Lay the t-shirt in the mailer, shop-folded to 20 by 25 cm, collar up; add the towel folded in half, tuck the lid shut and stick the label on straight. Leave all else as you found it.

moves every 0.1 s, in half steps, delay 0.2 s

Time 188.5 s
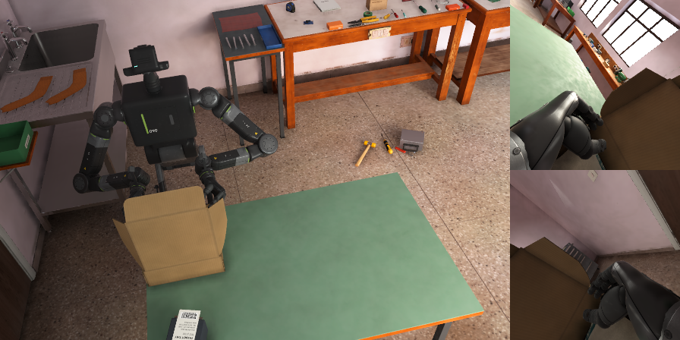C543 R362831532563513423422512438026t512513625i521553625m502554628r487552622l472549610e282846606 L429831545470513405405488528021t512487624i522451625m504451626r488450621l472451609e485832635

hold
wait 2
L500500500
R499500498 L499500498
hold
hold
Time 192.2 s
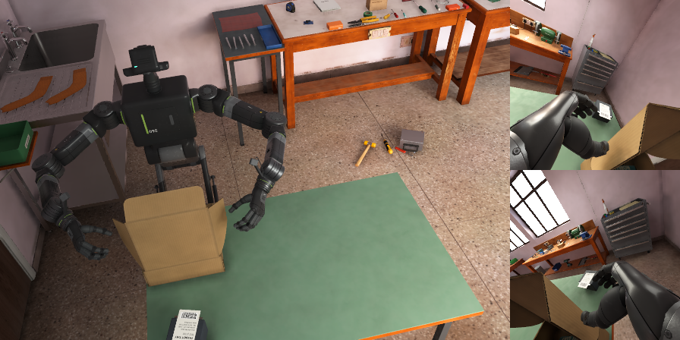C543 R350802483589546506507499400061t515509624i521585626m504585626r487585622l472587609e271794573 L458802503416547473470501595061t515491624i521416626m504415625r487415622l472412609e496792617

L487498491
hold
R499496504
hold
hold
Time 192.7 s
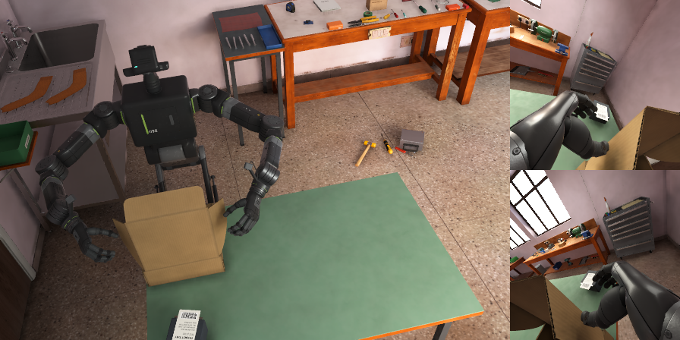C543 R355802481588547507508500400061t515509624i521585626m504585626r487585622l472587609e273793571 L454802500416547474471501596061t515491624i521416626m504415625r487415622l472412609e494792614

R501498502500498500500 L499498502
R504498507 L493498506500502500500
R506498515500496500500 L489498511500504500500
R510498520500494500500 L483498515500506500500
R509498518500494500500 L483496515500506500500
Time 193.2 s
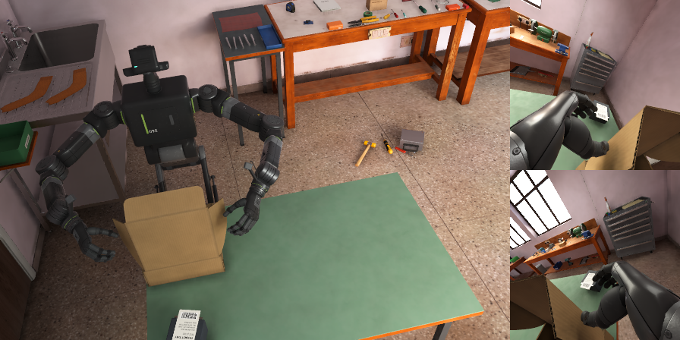C543 R355802481588547507508500400061t515509624i521585626m504585626r487585622l472587609e274793571 L454802500416547474471501596061t515491624i521416626m504415625r487415622l472412609e494792614

R510498516500494500500 L484498510500506500500
R512496513500492500500 L484498509500508500500
R514496513499490498500 L481498507500510500500
R514496513499488498500e511500493 L481496507500512500500
R512498513498490501500 L483496507500512500500
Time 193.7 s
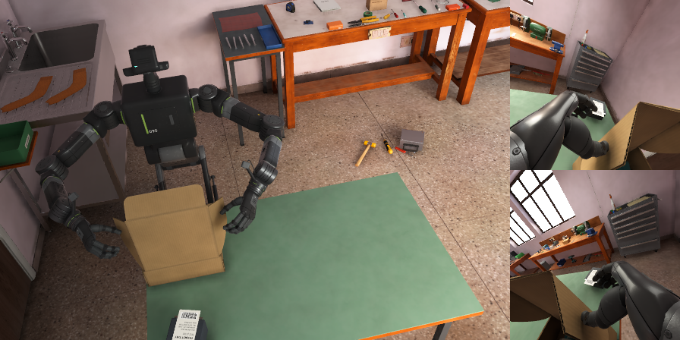C543 R357802485587547512514500401061t515509624i521585626m504585626r487585622l472587609e273794572 L450803503414547479476501597060t515491624i521416626m504415625r487415622l472412609e494792614

R511496511498490501500 L483498505500510500500
R513498511500488500500t501500500 L481498505500512500500t501501500
R517498510500486500500 L478498504500514500500
R519498509500486500500 L480496501500514500500t502501500
R519498509500486500500t502500500 L480496501500514500500
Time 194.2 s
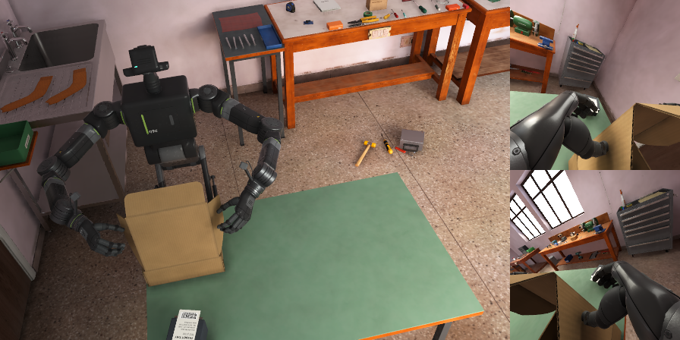C543 R361802488586547521524499403061t514509624i521585626m504585626r487585622l472587609e277795569 L446803504413547489487500599060t514491624i521416626m504415625r487415622l472412609e491794611

R520498511500484500500t502500500 L480496501500514500500
R518496512500484500500 L478496504500516500500t503500500
R517496510500486500500 L478496502500516500500
R517496508500486500500t503500500 L480498501498514499500
R519498507498486501500 L479498499498514501500t504499501
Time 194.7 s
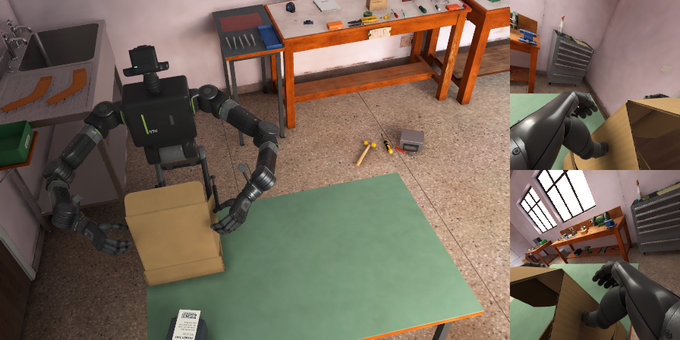C543 R365802490583547531536499407061t514509624i521585626m504585626r487585622l472587609e282795567 L441802504412547499499500600061t514492624i521416626m504415625r487415622l472412609e488794607

R519498507498486501500 L480498501500514500500
R519498509500486500500 L479498499500514500500
R517498510500486500500 L480498501499512498500t504498500
R512496507 L486498502500508500500
Rt504502501 Lt504497500
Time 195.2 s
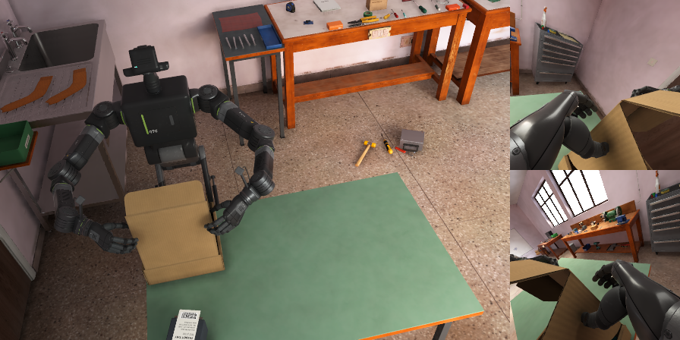C543 R369802492578547541547499412063t514507624i521585626m504585626r487585622l472587609e289795564 L437802505413547510512501599062t514493625i521416626m504415625r487415622l472412609e483794601

R503496503499500498500t504503501 L494496502500500500500
Lt504497500
Rt504504500 Lt504496500
L497498503
R502498506498502501500 L495498505498498501500e505496503
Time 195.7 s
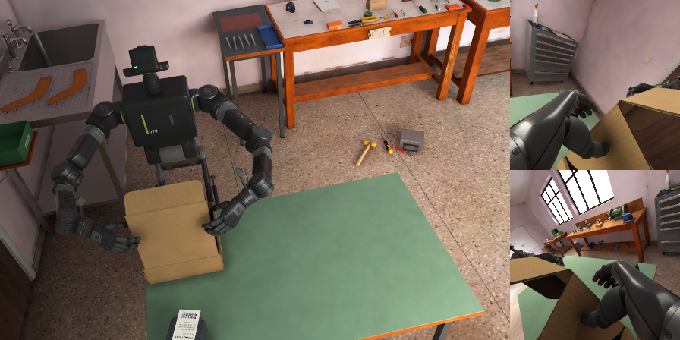C543 R370802492576547545551498414062t515508625i521585626m504585626r487585622l472587609e292794563 L436802505413548514516501599062t515493624i521416626m504415625r487415622l472412609e481793599

R499500513496502501500 L495500512496498499500
R497500519496502499500 L493500519494498500500
R497500521493500498500 L491500521494498500500
R497500521493500498500 L491500521496500499500
R497500521494500500500 L491500521496500499500
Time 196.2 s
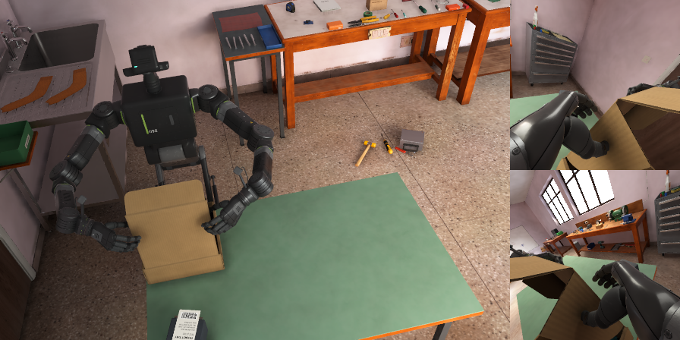C543 R370803494576548543551496414061t515509624i521585626m504585626r487585622l472587609e288796565 L435803507413548512516504599060t516491624i521416626m504415625r487415622l472412609e484794602

R497502521496502499500 L491500521494498500500t503498500
R497500519495502497500 L491500519494498500500
R497502521493502498500 L491502521493498498500
R497502521491500498500 L493502519491498498500t502498501
R497504521491500498500 L493502520489498499500
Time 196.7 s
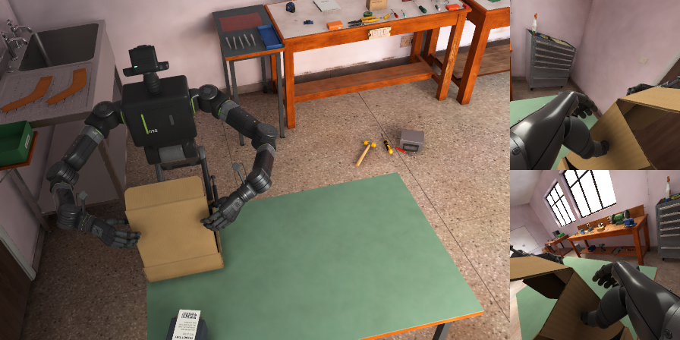C543 R369803498577549541551492415061t516509624i521585626m504585626r487585622l472587609e284798567 L434803511414549510516508598060t516491624i521416626m504415625r487415622l472412609e487796606

R499504519489502499500t502501500 L493504520489500499500
R499504519489502499500e478506512 L493506520491500498500
R497504521489500497500e478506512 L493506519491500498500t502499500
R497504521491500496500 L493506519491498498500
R497504519491502496500 L493504519489498499500t501500500
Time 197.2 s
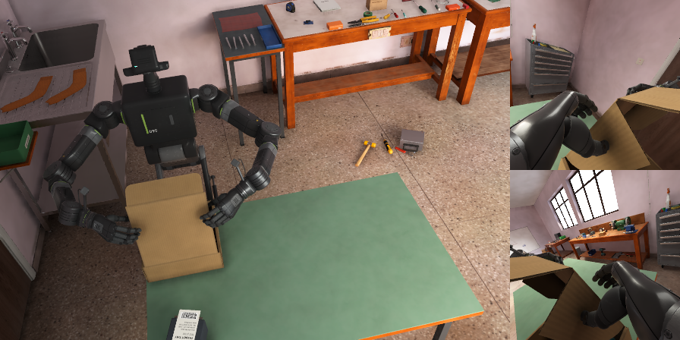C543 R368804502577552537551484416061t516509624i521585626m504585626r487585622l472587609e279800570 L433804515414551506516516597060t516490625i521416626m504415625r487415622l472412609e490799611

R499506519491502498500t501501501 L493506520489498499500
R497506519489500499500 L495508520489500497500
R497506519489500499500 L494508518489500497500t501500500
R497508519491502496500t500501500 L494508518491500498500
R497510519491502496500 L494508518491498498500
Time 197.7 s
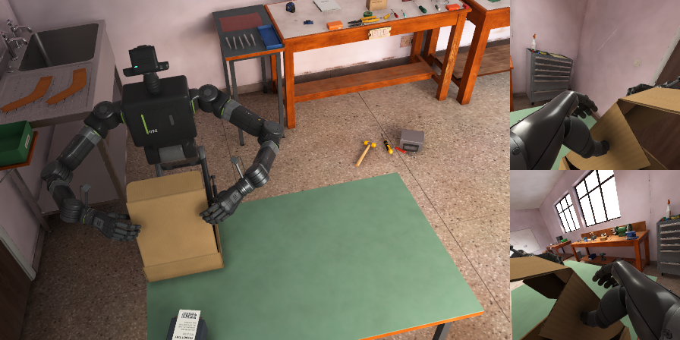C543 R367805507578553532551475418061t516509625i521585626m504585626r487585622l472587609e273803574 L432805519416553501517525595060t516491625i521416626m504415625r487415622l472412609e493802617

R499508519489500497500 L494508518489498499500t500499500
R499508519489500499500 L494508518489500499500
R497508519491502498500t499502500 L495510520489500499500e510506520
R498508515493502498500 L496508516t499499500
R498504509 L496506509496498499500
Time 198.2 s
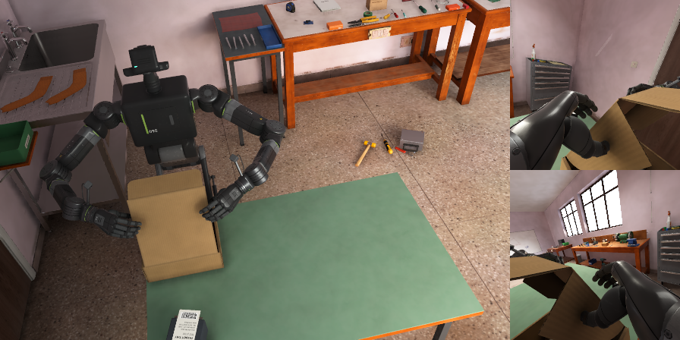C543 R367807511579555528551467420061t516509625i521585626m504585626r487585622l472587609e270806578 L432807523416554497517532593061t516491625i521416626m504415625r487415622l472412609e495804621

hold
hold
hold
R500502508496500499500t500501500 L498502509496498499500t500497500i500502500m500503500r500502500l500504500
R497504513491500498500 L498506515493498498500t500492500i500508500m500509500r500508500l500509500
R496506516489500499500 L497508521491498498500t500496500i500502500m500501500r500506500l500506500
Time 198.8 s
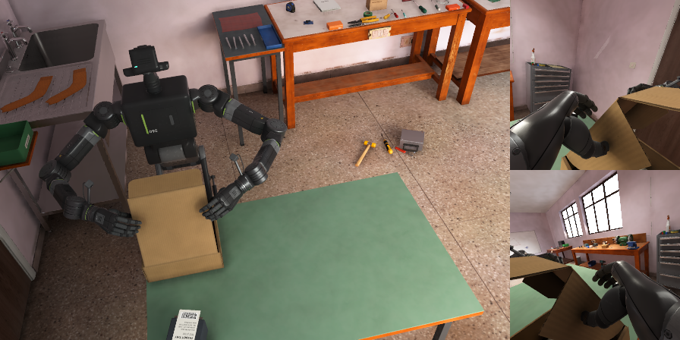C543 R366808512580554526550465421061t515509625i521585626m504585626r487585622l472587609e269807579 L432808524416555495517535592061t515491624i521416626m504415625r487415622l472413609e496804623

R496506516489500499500t500501500 L497508521489498499500t501482498i500508499m500504499r500505499l500504500
R496506516489500497500 L497508521489498499500t502467493i499516497m500508498r500504499l500503500
R498508515491500496500 L497510519489500497500t504458486i499522495m500513497r500504500l500504500
R498508515491500496500t501500500 L495510520489500499500t504470489i500519496m500511498r500506500l500505500
R496506516491500498500 L495510520489500499500t503489497i500516497m500508499r500508500l500508500
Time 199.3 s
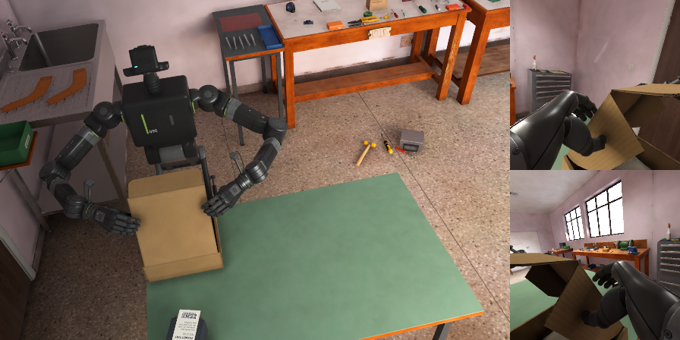C543 R365809514580556522550458424060t514510624i521585626m504585626r487585622l472587609e267809581 L432809528417555490517541589035t515475623i521425625m504423625r487423621l472421609e498806628

R496506518489500499500 L497510521491500498500t501503502i500512498m500505500r500509500l500509500
R498506515489502497500t502502500 L497510519491500496500t500510504i499507499m500502501
R498506515489502497500 L495512520491500498500t500512504i500502500m500498501
R498506515491500496500t503504500 L493514519489500499500t501510503
R496508518489500497500t503505500 L493516520487500497500t502507502i500500501
